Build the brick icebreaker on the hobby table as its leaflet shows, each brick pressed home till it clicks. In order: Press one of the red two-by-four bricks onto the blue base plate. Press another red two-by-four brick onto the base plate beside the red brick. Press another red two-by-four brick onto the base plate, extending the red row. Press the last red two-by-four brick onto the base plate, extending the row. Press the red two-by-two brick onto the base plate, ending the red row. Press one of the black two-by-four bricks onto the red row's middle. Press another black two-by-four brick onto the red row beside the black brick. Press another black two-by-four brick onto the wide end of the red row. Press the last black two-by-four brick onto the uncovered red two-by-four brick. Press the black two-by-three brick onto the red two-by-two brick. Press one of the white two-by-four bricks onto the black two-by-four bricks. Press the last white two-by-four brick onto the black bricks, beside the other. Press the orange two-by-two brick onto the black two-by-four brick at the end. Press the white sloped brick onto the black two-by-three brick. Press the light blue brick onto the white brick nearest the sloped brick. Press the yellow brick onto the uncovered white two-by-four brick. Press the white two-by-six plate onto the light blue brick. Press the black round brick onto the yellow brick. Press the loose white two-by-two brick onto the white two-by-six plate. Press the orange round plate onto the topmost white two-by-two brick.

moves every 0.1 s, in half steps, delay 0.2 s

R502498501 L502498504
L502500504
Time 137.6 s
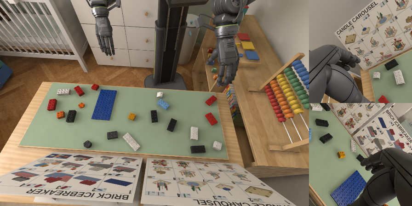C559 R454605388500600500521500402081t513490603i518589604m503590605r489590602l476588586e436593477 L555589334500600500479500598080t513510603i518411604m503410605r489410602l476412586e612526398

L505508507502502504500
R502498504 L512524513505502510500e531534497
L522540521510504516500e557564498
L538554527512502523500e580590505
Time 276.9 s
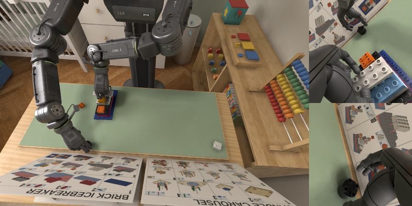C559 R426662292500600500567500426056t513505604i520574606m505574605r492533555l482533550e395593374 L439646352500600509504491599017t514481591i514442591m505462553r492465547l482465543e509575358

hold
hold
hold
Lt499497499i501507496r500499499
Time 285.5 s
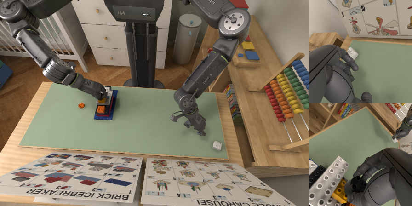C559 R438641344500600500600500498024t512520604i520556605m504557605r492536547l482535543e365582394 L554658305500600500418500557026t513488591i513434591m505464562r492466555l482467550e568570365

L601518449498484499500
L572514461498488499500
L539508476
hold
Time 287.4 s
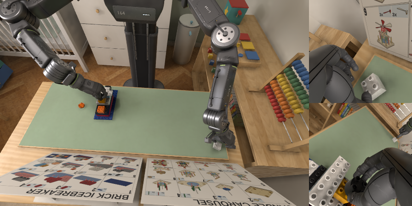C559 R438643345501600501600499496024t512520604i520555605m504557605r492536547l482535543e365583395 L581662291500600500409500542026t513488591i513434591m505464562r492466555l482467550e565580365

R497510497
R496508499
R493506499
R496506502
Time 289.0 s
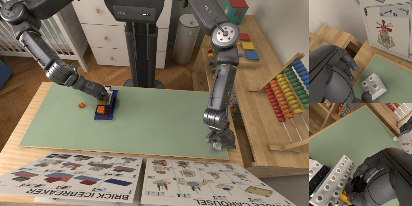C559 R438646346502600501600498495024t512520604i520555605m504557605r492536547l482535543e365584395 L581662292500600500409500542026t513488591i513434591m505464562r492466555l482467550e565580365

hold
hold
hold
Lt500501503i500497505m500500504
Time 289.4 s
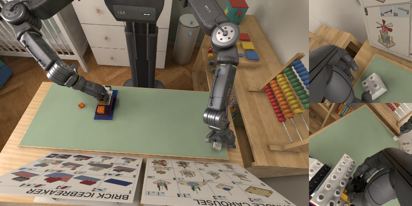C559 R438646346502600501600498495023t512520604i520555605m504557605r492536547l482535543e365585395 L581662292500600500409500542026t513488591i513434591m505464562r492466555l482467550e565580365

Lt501507509i501490511m499497518
Lt502515512i502482512m499479535
Lt500520509i504481507m500459537
Lt500515504i505491503m501451524
Lt499508500i505496500
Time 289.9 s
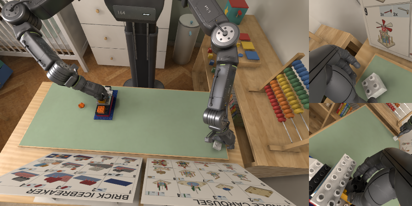C559 R438646346502600501600498495023t512520604i520555605m504557605r492536547l482535543e365585395 L581662292500600500409500542058t514501603i515415604m504446597r492466555l482467550e565581365

Lt499503499i503499500m501482500
hold
hold
hold
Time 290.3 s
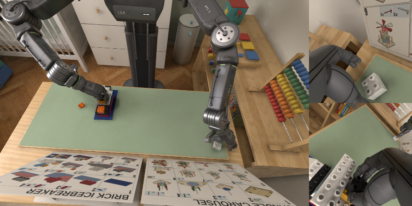C559 R438646346502600501600498495023t512520604i520555605m504557605r492536547l482535543e365585395 L581662292500600500409500542080t513509603i520411605m505411605r492466555l482467550e565580365

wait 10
R496512499t503525491i498488496m500487495 L497524495t500497501i500501500m500502500
R496510499500500500500t501512497i499495498m500494498 L495540493500498500500t500488501i500506501m500507500
R496508499t500499500i500501500m501500500 L495540493t500483501i500512501m500513500
Rm500501500 L500524494t500485501i500514501m500513501
R496506499t500498500i500501500m500501500 Lt500487500i500512500m500513500
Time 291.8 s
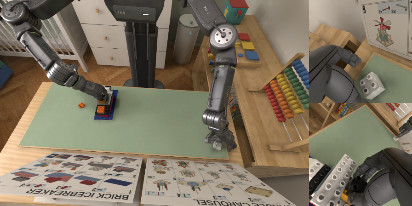C559 R438646346502600501600498495025t512519604i520556605m504558605r492536547l482535543e365585395 L581665291500600500409500541076t513503604i520415605m506415605r492466555l482467550e562584365

Rt500498500i500502500m500502500 Lt500488500i500511500m500512500
Rt500496500i500504500m500503500 Lt500489500i500510500m500512500
Rt501492500i500510500m501510500r500499503l500500502 Lt500489500i500511500m500512500
Rt501491500i500512500m501512500l500499503 Lt500491500i500512500m500512500
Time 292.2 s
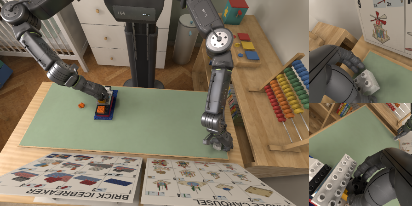C559 R438647346502600501600498495029t512517604i520558605m504560605r492536547l482535543e365585395 L581667291500600500409500541046t513488604i520429606m505429605r492466555l482467550e562585365

Rm501508500r500498506l500498505 L498504496t500499499i500503499m500502499
Rt500497500l500499503 Lt501489497i500505499m500505498r500500499l500500499
Rt500499500r500500503l500500503 Lt502477492i499509497m499509496r500500497l500500498
Rm500499500r500500503 Lt503473491i499512497m499512496l501500498
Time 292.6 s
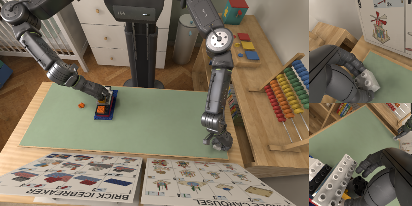C559 R438647346502600501600498495049t512509604i520569605m505571605r492535550l482534546e365585395 L581667291500600500409500541029t513481605i520440606m506440606r492466555l482467550e562585365

Rr500500502 Ll501500498
Rl501499502 Lt503475491i498515496m500514495r500500498l501499498
L500504497r500500498l500500498
Rr500500501 Lr499500498l500500498
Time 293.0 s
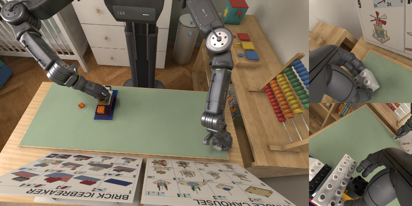C559 R438647346502600501600498495050t512508604i520570605m505570605r492534555l482533550e365585395 L581667291500600500409500541026t513479604i519440605m506440605r492466551l483467546e561585365

hold
Lt502474490i499514496r500500498l500500498
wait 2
R498498496 L485482503500504500500r500499498l500499499
R495488496 L464462511500508500500
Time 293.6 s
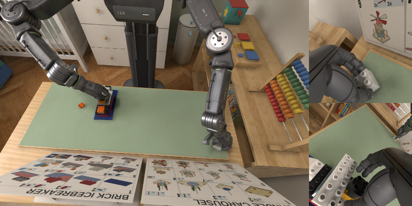C559 R438647346502600501600498495050t512508604i520570605m505570605r492534556l482533550e365585395 L581667291500600500409500541026t513479604i520440605m506440605r492466549l482467544e562585365

R493464496 L427452527500522500500e571430521
R481446497500504500500 L394458544501538498500e566432522
R442462498500516500500e468462531 L370468555501554498500e559440526
R400496497502536501500 L357474560503564500500e550454527
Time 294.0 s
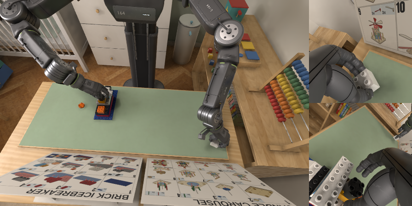C559 R438642346502600501600498495050t512508604i520570605m505570605r492534556l482533550e364583396 L574661294500600499412500548026t513479604i520440605m506440605r492465548l482466543e567578366

R375542496502558501500 L353478559502574501500e542462525
R369576494500576503500 L352478560502580501500
R379596494500578503500 L353480562502586501500e535488524
R393602496500570503500 L355480560503590503500
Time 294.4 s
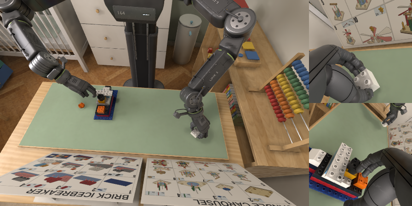C559 R422642346501600501596499471050t512508604i520570605m505570605r492534556l482533550e357578404 L550655305501600499437501578026t513479604i520440605m506440605r492465548l482466543e574570368

R424592496499546502500 L356480559502594501500
R456576497499526502500 L354478557502596501500e507480504
R480550496 L353480559502598501500e498472496
L353480559502600501500e486470488
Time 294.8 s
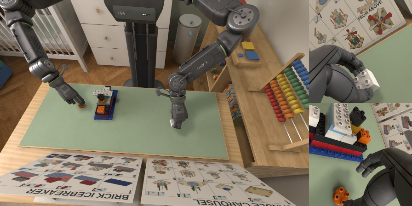C559 R405658346500600500578500438050t512508604i520570605m505570605r492534556l482533550e354579413 L525651316500600499486501599026t513479604i520440605m506440605r492465548l482466543e575568369

R493512496 L355480560502600501500e474466481
L355478560502600501500
L353478559502598501500e438448468
L353478559502596501500e416438466
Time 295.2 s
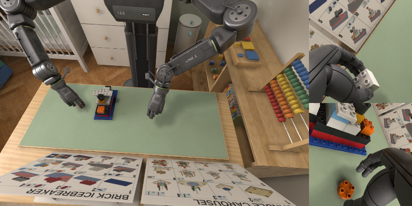C559 R405662346500600500577500436050t512508604i520570605m505570605r492534556l482533550e355581413 L500647327500600500544500590026t513479604i520440605m506440605r492465548l482466543e570564365

L353478559500590500500e397430467
L355478560500586500500
L353478559502580501500
L354478557503574500500
